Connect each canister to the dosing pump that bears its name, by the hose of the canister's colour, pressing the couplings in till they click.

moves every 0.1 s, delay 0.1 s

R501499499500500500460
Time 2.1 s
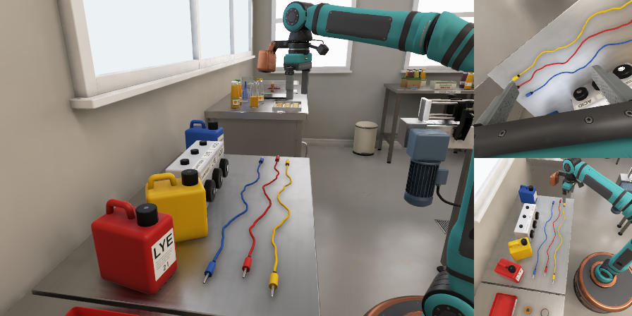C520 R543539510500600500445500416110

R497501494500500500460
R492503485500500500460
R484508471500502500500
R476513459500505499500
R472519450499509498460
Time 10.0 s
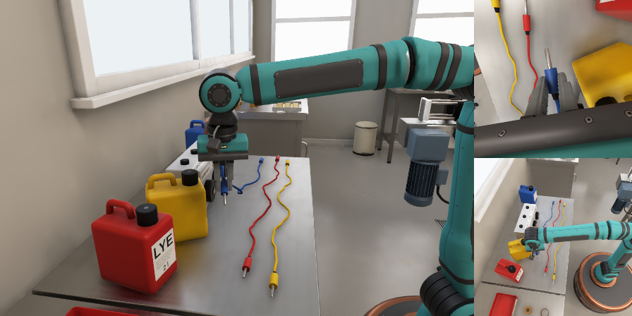C520 R485578424499600510401500490016

R489476532520484504500
R487477533519485505500
R486478533519485506500
R485479533518484508500
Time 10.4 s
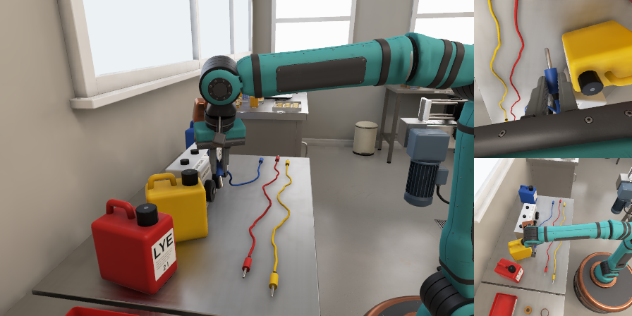C520 R481571435492595530404501472016

R485480533518484509500
R484481533518484509500
R483482533518484510500
R482484534517484511500
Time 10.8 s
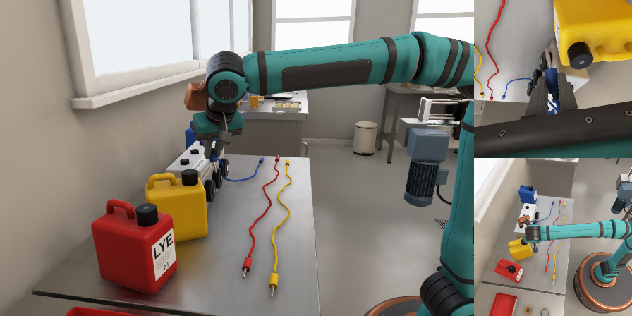C520 R476565446478586546410501456016

R481485534516484511500
R481486534516484512500
R480488533515484513500
R479490534515484514500
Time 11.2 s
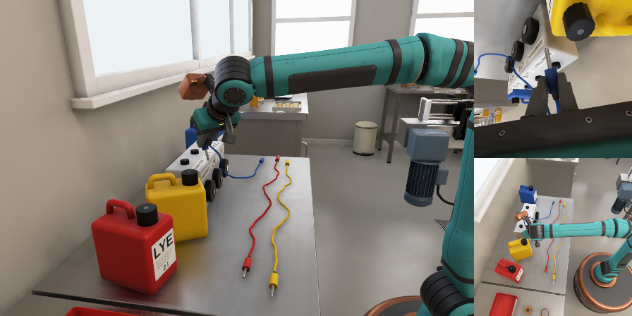C520 R470561457460573555420501441016

R478492535514483515500
R476496536513483515500
R474500538512483515500
R471507540510486513500
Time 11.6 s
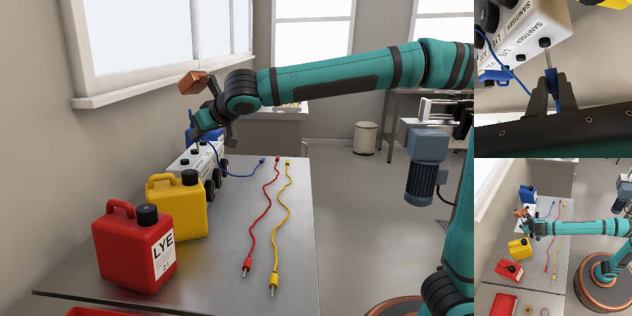C520 R462559470438554556434501425016

R470515539508488511500
R474521531505492507500
R482522521
R491514511501498502500
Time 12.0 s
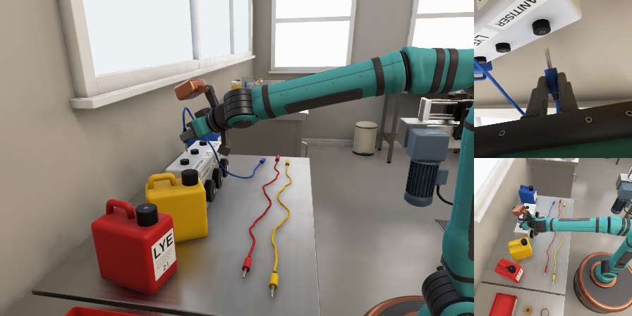C520 R454564481428545553442501419016

hold
hold
hold
hold
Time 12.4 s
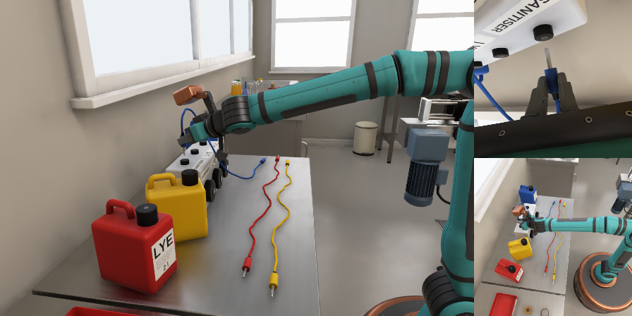C520 R452566482427544552443501418016

R501503500501500501500
R501508500
R501513500
R501516500
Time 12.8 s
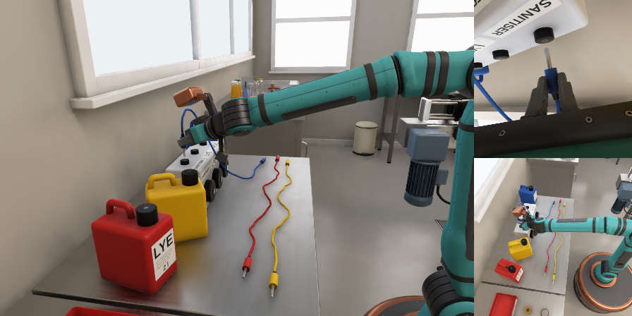C520 R452568482426543552443501418016

R501517500
R501517500
R501515500500500499500
R501514500
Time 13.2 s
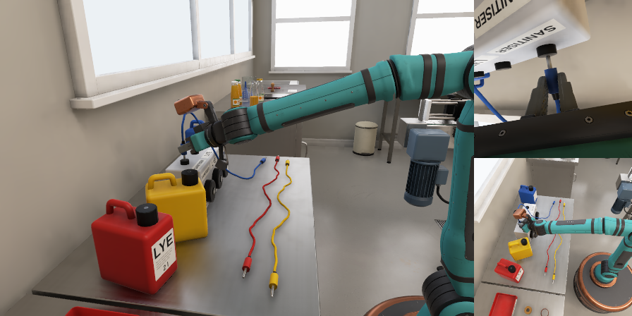C520 R452574482426542552443501418016

R500513501499500497500
R500510501
R500511501
R500512501
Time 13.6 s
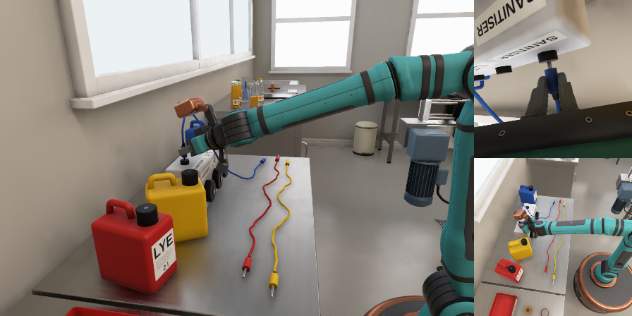C520 R452575482426542552443501418016

R500513501498501497500
R499514501
R500517501
R500517501
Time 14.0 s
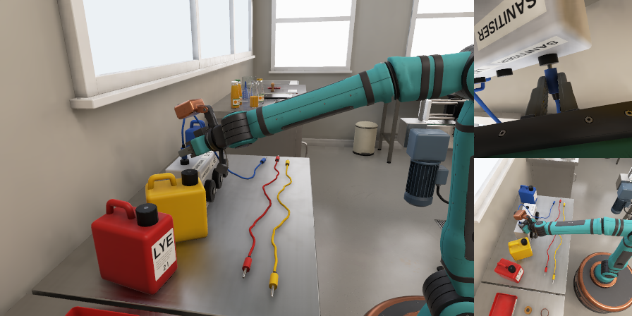C520 R452577482427544552442501418016

R500512501500500499500
R500510501
R501506501500500499500
R501501500501500500500
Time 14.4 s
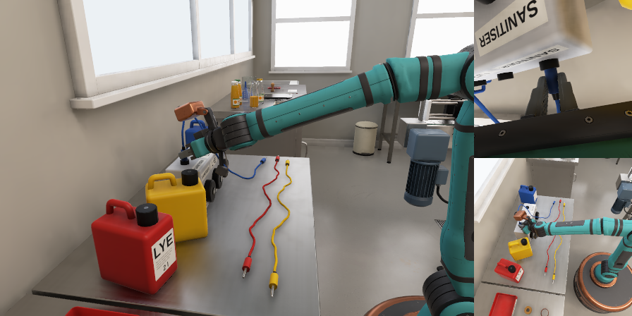C520 R452578482427543552442501418016

R502499500
R502498500501500501500
R502497500
hold
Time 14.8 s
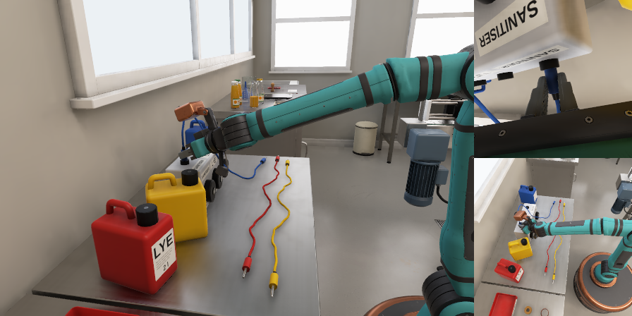C520 R452578482426543552442501418016

hold
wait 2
R501497501501500500514
hold
hold
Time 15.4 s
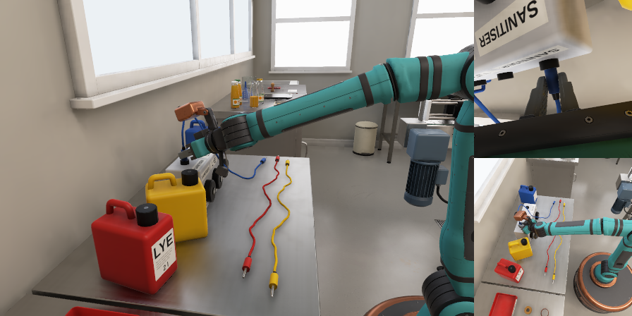C520 R452577482426543553442501418028

R501499500
R506497497
R515493492499500500500
R531487488498500498500
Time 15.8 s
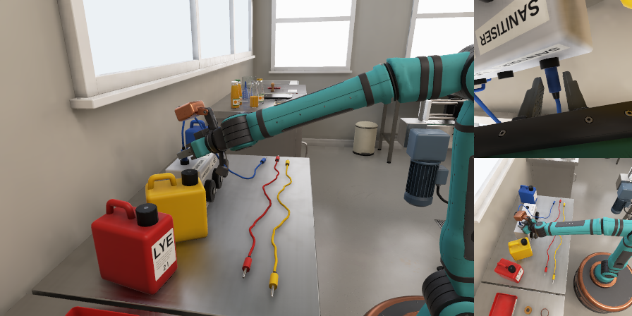C520 R452577482426542553442502418030

R547483486496500495500
R558484491494500491500
R561490501492500488500
R560497511490500485500
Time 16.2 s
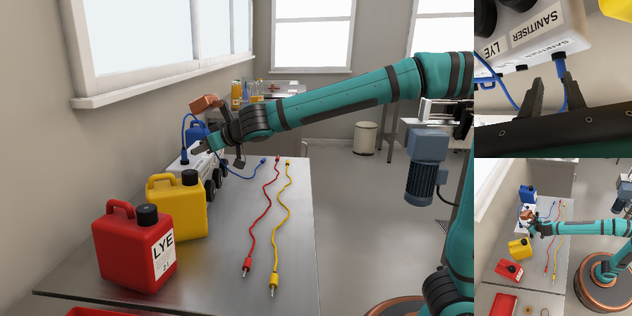C520 R467573478429549551442501418030

R558502522489500482500
R556505529487500480500
R552508536487498480500
R546510540487495480500
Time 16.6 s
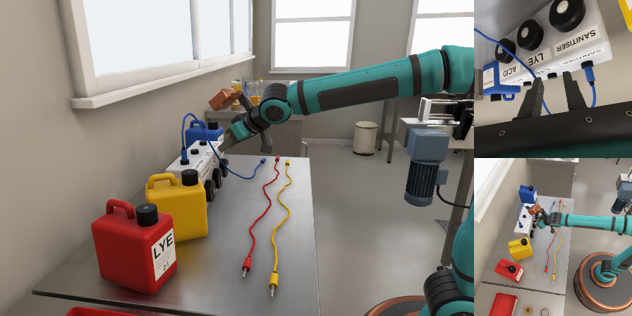C520 R485573484440567544442501418030

R539510541488491481500
R533508540490487482500
R527508536492483484500
R523507534494481486500
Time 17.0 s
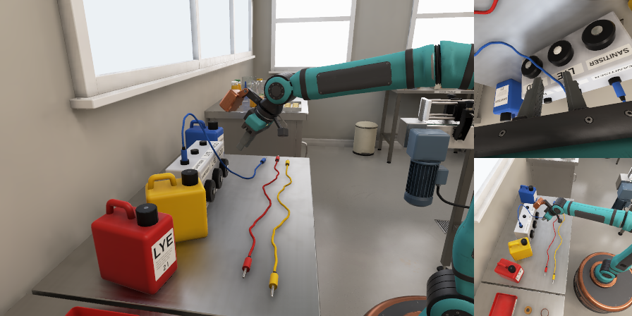C520 R498577497452583527451501413030

R519507531495479487500
R517506531496479487500
R516506531497479487500
R515506531498479486500
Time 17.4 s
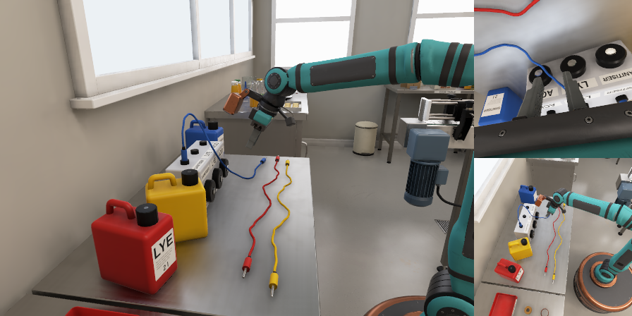C520 R505579507461591512473501404030

R514506531498479486500
R513506532499479486500
R512507532500479487500
R512507532501479487500
